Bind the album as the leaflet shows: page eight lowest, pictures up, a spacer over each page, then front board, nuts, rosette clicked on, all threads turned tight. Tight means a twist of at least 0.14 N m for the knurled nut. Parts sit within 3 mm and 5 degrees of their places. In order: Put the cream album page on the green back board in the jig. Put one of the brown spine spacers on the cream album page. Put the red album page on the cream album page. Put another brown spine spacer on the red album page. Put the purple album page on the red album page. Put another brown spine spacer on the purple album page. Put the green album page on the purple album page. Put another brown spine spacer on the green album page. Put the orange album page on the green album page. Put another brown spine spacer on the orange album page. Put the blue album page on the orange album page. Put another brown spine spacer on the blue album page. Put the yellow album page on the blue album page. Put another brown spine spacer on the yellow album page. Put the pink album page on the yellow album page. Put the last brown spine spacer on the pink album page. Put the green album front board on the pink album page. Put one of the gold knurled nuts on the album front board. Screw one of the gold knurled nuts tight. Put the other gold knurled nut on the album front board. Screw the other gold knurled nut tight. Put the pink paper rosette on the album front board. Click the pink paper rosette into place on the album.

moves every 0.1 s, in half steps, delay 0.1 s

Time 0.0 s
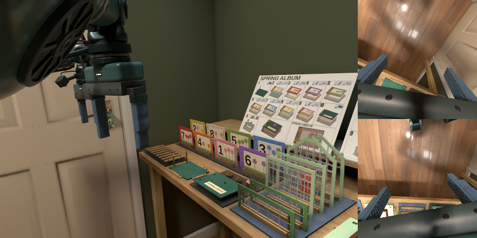C511 R472527346500600500426500568110e480487273 L428536430500600500427500568110e356494415

hold
R500496500 L500496500
R500488500e500488500 L500488500e500488500
R500474500e500472500 L500474500e500472500
R500462500e500462500 L500462500e500462500
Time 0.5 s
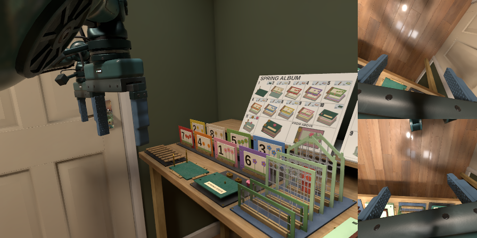C511 R472525346500600500426500568110e480487273 L428534430500600500427500568110e356493415

R500454500e499458501 L500454500e501458499
R500452500e499458501 L500450500e501458499
R500454500e499458501 L500452500e501458499
R500456500e500460500 L500458500e500458500
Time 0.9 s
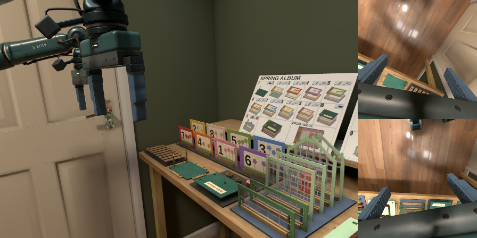C511 R472515346500600500426500568110e480478273 L428523430501600500427501568110e356484415

R500458500e500460500 L500460500e500460500
R500464500e500462500 L500464500e499462501
R500464500e500462500 L500462500e500462500
R500464500e500462500 L500464500e500462500
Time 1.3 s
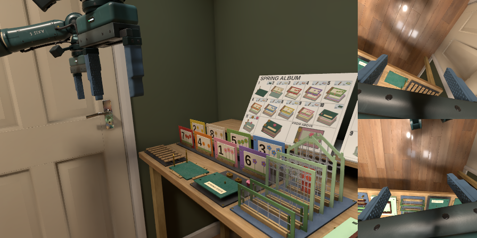C511 R472506346500600500426500568110e480469273 L428515430501600500427501568110e356475415

R500462500e500462500 L500462500e500462500
R500462500e500462500 L500462500e500462500
R500462500e500462500 L500464500e499462501
R500464500e501462499 L500464500e499462501
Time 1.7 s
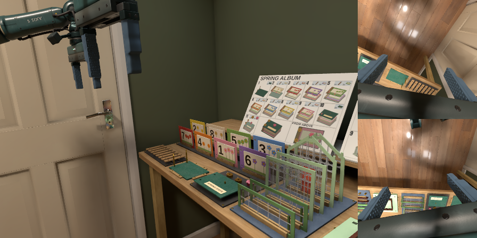C511 R472497346500600500426500568110e480460273 L428506430500600500427501568110e356467415

R500462500e500460500 L500460500e500460500
R500460500e500460500 L500460500e500460500
R500466500e501460499 L500466500e499460501
R500478500e504468498 L500480500e497468503
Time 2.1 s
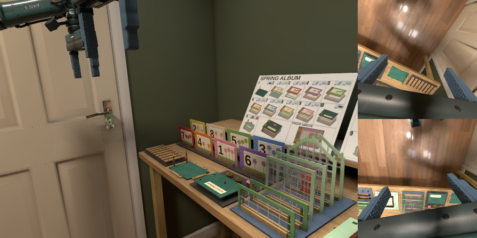C511 R472489346500600500426500568110e480452273 L428498430501600500427501568110e356458415

L500492500
hold
hold
hold
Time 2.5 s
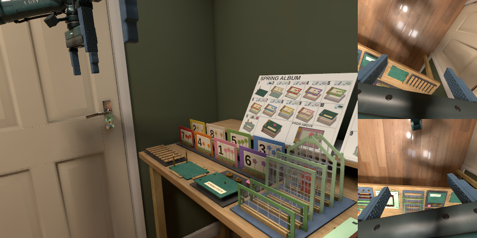C511 R472487346500600500426500568110e481448272 L428496430500600500427500568110e356454415

L500498500
hold
B504500500
B512500499
B521499499
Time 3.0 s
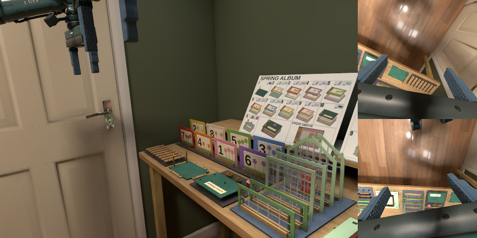C511 R472487346500600500426500568110e481448273 L428496430501600500427500568110e356454416

B530499499
B538499498
B545499498
B550498498
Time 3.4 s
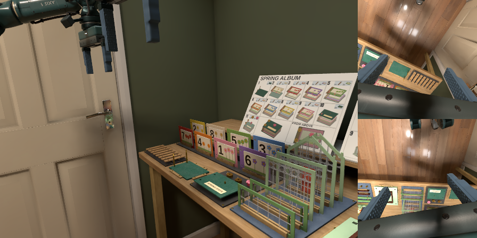C511 R481487354500600500427500568110e489448281 L438496439501600500427500568110e365454424

B556498497
B561498497
B565498497
B567498497
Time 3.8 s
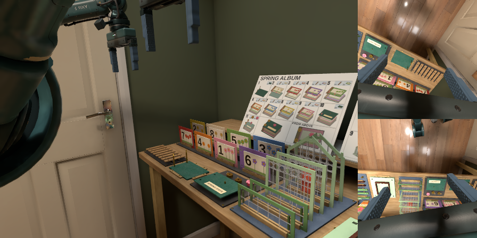C511 R499487371500600500427500569110e506448298 L456496455501600500427500569110e383454442

B568498496
B569498496
B568498497
B566498497
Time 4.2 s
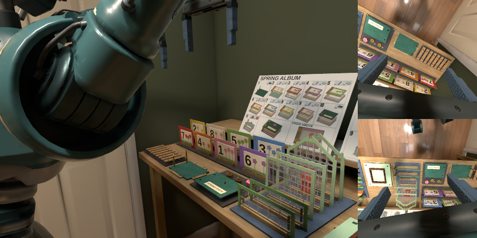C511 R521487391500600500428500569110e527448318 L479496476500600500428500570110e406454463

B564498497
B561498497
B556499498
B550499498
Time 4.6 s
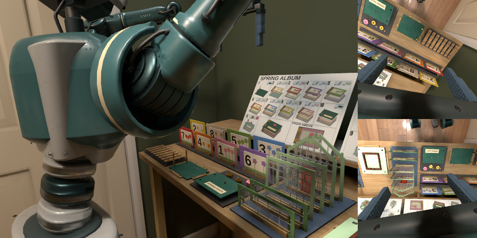C511 R542487410500600500429500570110e547448336 L500496495500600500429500570110e428454483

B543499498
B536499498
B529499498
B520499499
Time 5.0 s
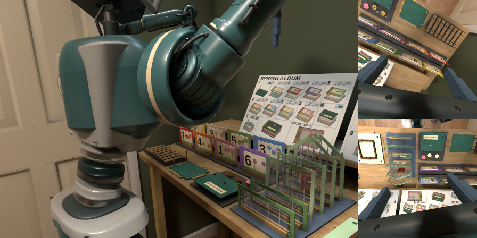C511 R556487423500600500429500570110e561448349 L515496509500600500429500571110e443454497

B512499500
hold
hold
R492516503503510500484 L500518500500488500460 B500500500
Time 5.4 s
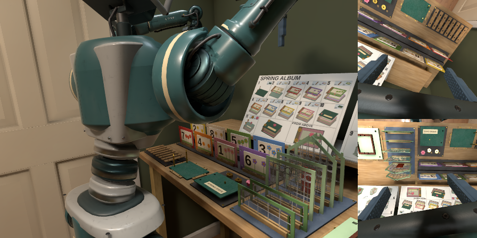C511 R561487427500600500429500571110e566448353 L520496513500600500429500571110e447454501

R485538511503522500500 L504542501500476500460
R480562519506534500500 L509570502499462499460
R473578524508544500500e516514506 L509588502500450497460
R466586526510550501500e513512512 L509598502500442497460
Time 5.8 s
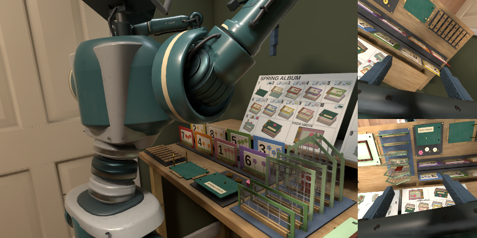C511 R558495429500600503441498580094e566448353 L521505513501600499418501558089e447456503

R466588526510552501500e505504518 L510600504500440497460
R467590527511552499500e510510528 L510602504500440497460e509532519
R467590527511552499500 L509602502500440497500e512538522
R467592527510554501500 L511602502500440497500e514548523
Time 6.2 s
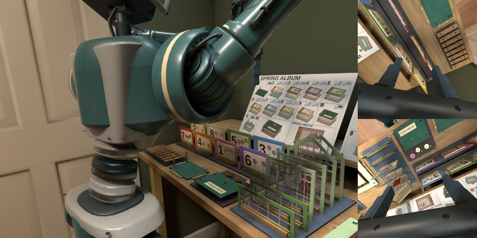C511 R551514435503600509475492597094e569450358 L523527513502600500401502517053e448462506

R466590526510554501500 L511602502500442497500e519548520
R466590526511552499500 L509600502500442497500e517552520
R466590526511552499500 L509592502501446499500e518548516
R467590527511554502500e480506587 L507574501501456499500
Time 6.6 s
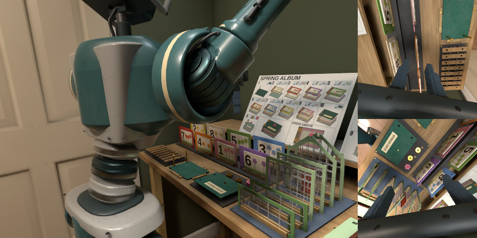C511 R544535441508599515515484598094e566447371 L525549514503600501404504472031e452472511

R469590526511554502500e484520593 L506550500500468497500e512526505
R469588523510552501500e484530596 L504526501e503518506
R470580521508548500500e476532592 L500508503500496500500e500508503
R477562520508540500500 L499498501
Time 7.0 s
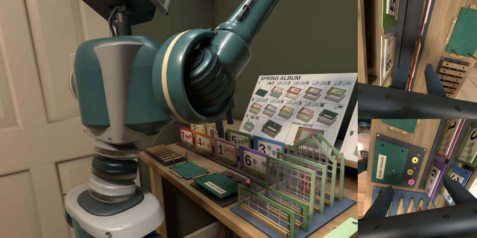C511 R537555446514597517551478583094e561451391 L526561514504600502413504450031e455479512

R484544512507528501500
R492522506504516501500
hold
hold
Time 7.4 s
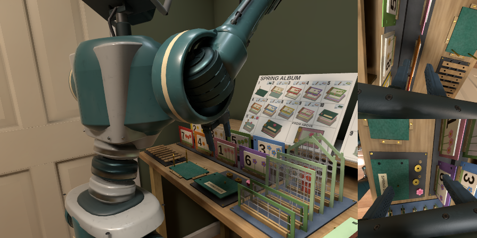C511 R533565449518597518568474569094e556455403 L526561514504600502414504450031e455479512

hold
R500500500
L503500503500500500495
L515502513
L531506528
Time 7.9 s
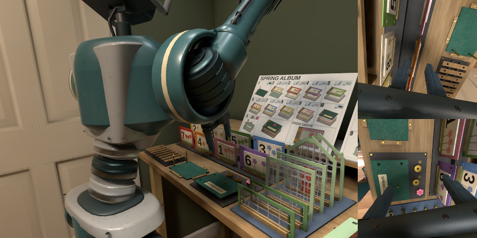C511 R533565449518597518568474568094e556455403 L526561514504600502414504450028e455479512

L552510547500498500500
L564514558
L553522548
L537532533
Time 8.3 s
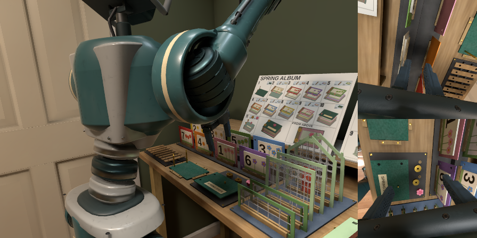C511 R533565449518597518568474568094e556455403 L536563524503600502414504449026e465485510

L521544519
L507554507
L501554501
L500546500499500499474
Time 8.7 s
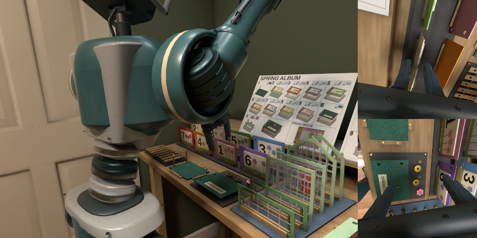C511 R533565449518597518568474568094e556455403 L542572528503600503414504449026e471494508

L500528500
L500512500
hold
hold
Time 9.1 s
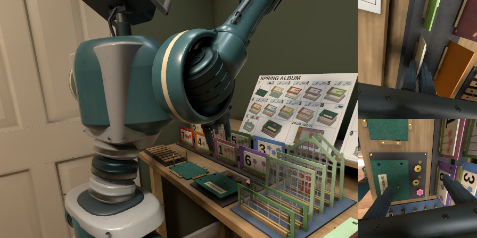C511 R533565449518597518568474568094e556455403 L542579529504600502414504449006e472498508

hold
L500498500
L500482500
L500460500
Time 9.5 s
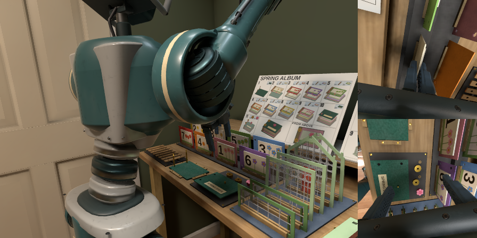C511 R533565449518597518568474568094e556455403 L542578529504600502414504449005e472498508

L500434500e490456499
L500416500
L499408499
L497412494499496501500
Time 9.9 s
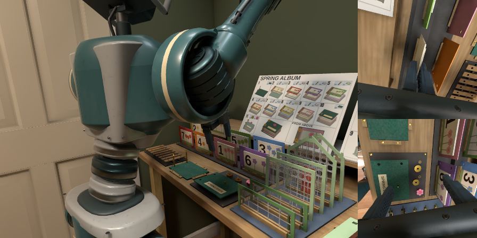C511 R533565449518597518568474568094e556455404 L542563528504600502414505449005e470490508

L493434478495490506500
R499498501501500499500 L488462460489484512500
R496496510505496494500 L486486447484480515500
R493492520511494491500 L484496443482476516500
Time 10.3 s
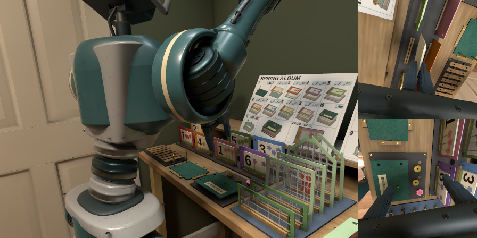C511 R533565450519596519568473568094e556455404 L540551522498600497419497441005e469483507

R488484535519490488500 L484498440482476516500
R481478545525488485500 L484496437481476515500
R476474551527486482500 L484498437480474517500
R476474554530484479500e456494525 L483498439481474518500e504498496
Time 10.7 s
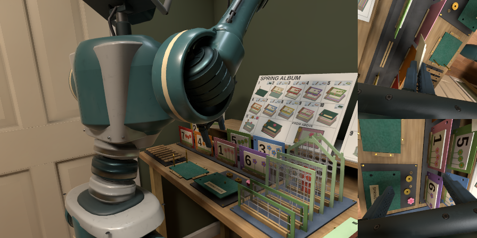C511 R529561458527590535559456568094e550453407 L536550509488598481433478429005e470482506

R475474555532484480500e459498525 L483498439482476516500
R473472554532484480500e480514525 L485496438482476516500
R475470555530484479500e503530527 L486494441481476515500
R476472554529484480500e514542529 L487496445482478514500
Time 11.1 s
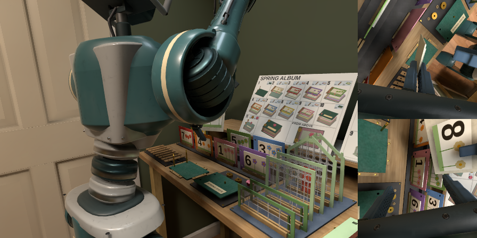C511 R523555470534574558541433561094e542453413 L533550495481592465451461422005e471482506

R476474551529484480500e510540528 L489498458486482512500
R477474547527486482500e503536527 L493498469492488509500
R482480535522490485500e503528521 L496498483496494504500
R487486523515492489500e501520514
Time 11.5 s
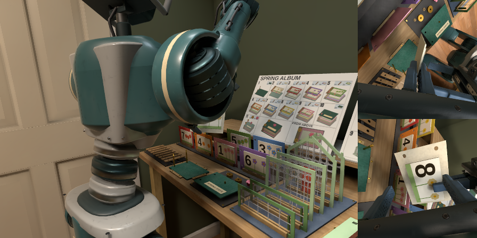C511 R519549481536555575525417549094e544462419 L531549487479587455464451421005e470483507

R494494513
R499498504503498500500
hold
hold
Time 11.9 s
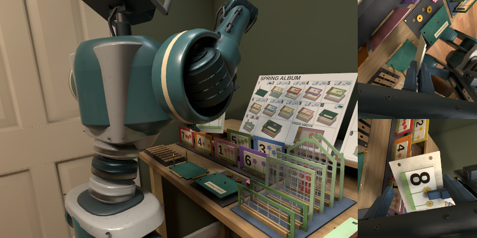C511 R517548483535550579520413545094e544464421 L531549486479587455464450421005e470483507

R503504511500502500500
R507510522503504500500
R508512524
R509510519e514522505
